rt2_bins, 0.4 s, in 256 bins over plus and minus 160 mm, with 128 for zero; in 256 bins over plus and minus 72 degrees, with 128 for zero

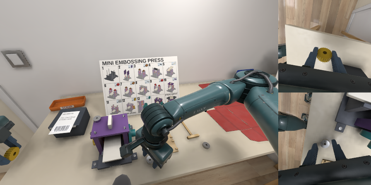R 274 -75 903, 0 1 -100, 85 53 0, 39. L 333 383 951, 1 0 -100, 100 5 1, 37. Base. Head -8 35. Camera 117 -12 1305, 81 -11 -57, -14 -99 0

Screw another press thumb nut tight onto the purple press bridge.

0 128 128 123 128 128 128 164 128 128 128 128 128 128 254 128 128 128 128 128
